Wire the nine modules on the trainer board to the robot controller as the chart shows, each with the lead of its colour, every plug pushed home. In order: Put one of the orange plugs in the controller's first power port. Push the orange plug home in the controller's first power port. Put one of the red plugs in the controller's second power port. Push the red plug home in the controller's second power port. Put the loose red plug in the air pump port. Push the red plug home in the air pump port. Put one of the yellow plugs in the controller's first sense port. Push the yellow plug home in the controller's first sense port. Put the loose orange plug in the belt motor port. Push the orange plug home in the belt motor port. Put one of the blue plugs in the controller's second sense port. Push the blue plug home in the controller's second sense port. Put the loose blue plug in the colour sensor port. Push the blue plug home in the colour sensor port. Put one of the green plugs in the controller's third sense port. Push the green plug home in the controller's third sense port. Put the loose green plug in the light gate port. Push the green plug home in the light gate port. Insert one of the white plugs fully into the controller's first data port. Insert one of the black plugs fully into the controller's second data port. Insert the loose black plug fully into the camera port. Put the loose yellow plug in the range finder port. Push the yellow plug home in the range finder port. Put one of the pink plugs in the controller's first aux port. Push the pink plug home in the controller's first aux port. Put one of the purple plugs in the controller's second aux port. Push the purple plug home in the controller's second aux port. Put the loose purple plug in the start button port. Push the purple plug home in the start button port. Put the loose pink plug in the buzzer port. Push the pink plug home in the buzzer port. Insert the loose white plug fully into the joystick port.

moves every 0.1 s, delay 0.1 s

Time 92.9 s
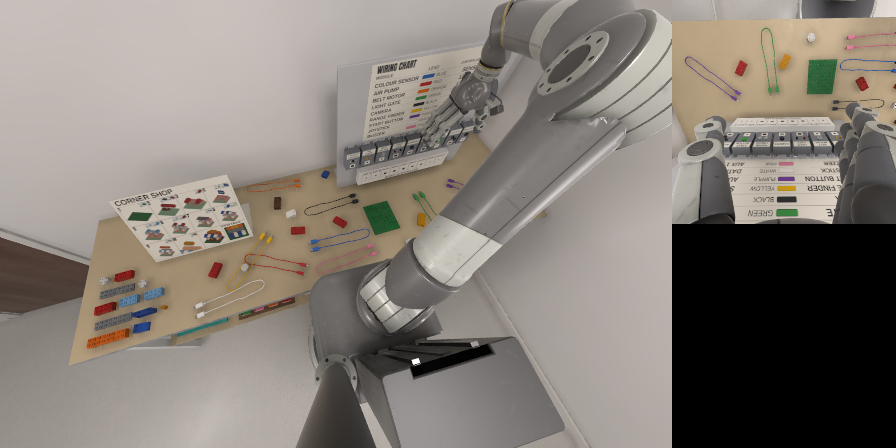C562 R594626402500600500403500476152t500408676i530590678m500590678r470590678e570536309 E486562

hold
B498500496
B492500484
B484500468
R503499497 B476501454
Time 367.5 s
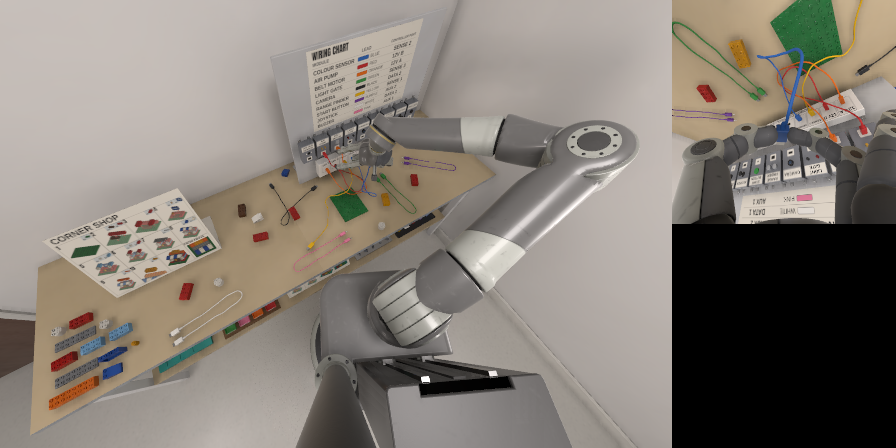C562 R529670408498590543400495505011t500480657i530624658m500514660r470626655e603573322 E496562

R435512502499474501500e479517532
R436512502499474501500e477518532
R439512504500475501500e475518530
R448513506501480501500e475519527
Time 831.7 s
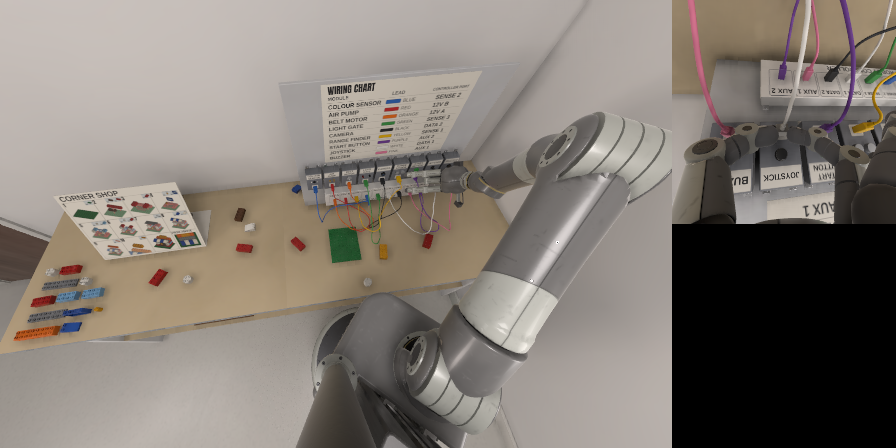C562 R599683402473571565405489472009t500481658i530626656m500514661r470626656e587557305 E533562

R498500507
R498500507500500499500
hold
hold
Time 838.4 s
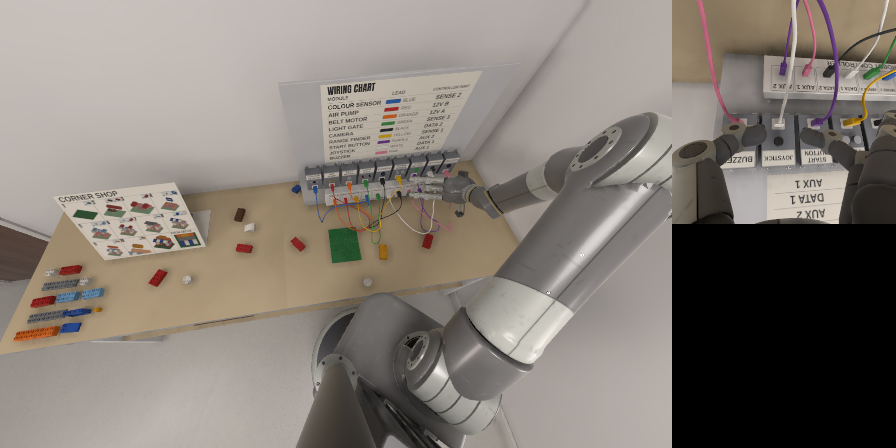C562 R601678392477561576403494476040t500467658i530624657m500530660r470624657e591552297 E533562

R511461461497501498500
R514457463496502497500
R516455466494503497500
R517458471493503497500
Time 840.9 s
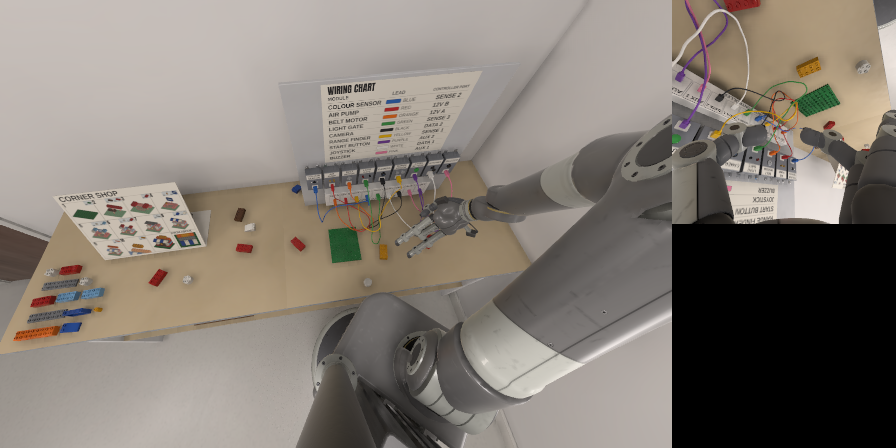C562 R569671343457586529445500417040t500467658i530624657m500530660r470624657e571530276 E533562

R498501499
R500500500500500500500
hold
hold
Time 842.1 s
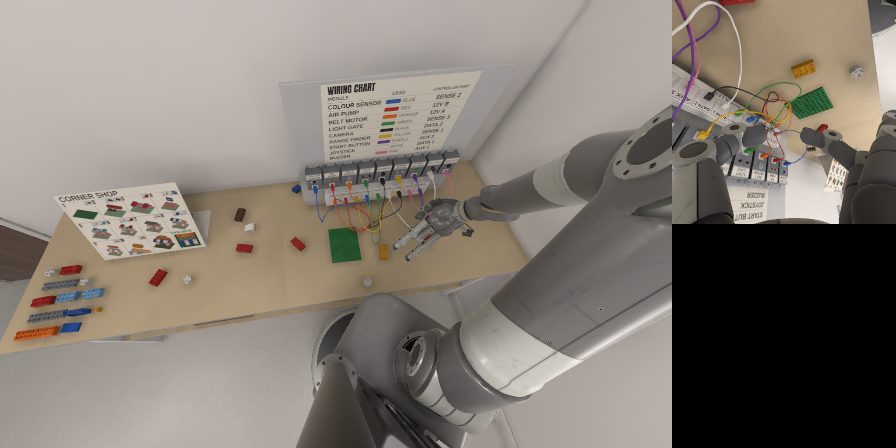C562 R567672342457587526448500414040t500467658i530624657m500530660r470624657e570530277 E533562

done
